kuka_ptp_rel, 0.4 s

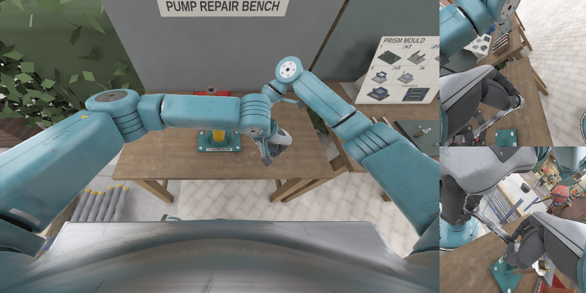R joints 59 27 -52 81 93 -93 -67, 443 -114 213, -8 -2 -100, -39 92 1, 7, tips 17 31 107, 18 61 108, 6 45 63. L joints 77 -1 -89 97 57 -63 33, 342 -167 223, -6 4 -100, -38 92 5, 0, tips 15 -40 124, 20 -53 125, 4 -53 125. Torso joints 386. Base. Head 0 58. Camera 112 -1 648, 53 0 -85, 0 -100 0

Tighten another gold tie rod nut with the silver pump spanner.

R: PTP_REL {A1 1.50, A2 -0.38, A3 -2.38, A4 2.44, A5 -4.06, A6 -0.61, A7 2.04}
R: GRIP(0.0)
L: PTP_REL {A1 -1.60, A2 2.70, A3 -1.26, A4 4.29, A5 -8.13, A6 3.93, A7 4.95}
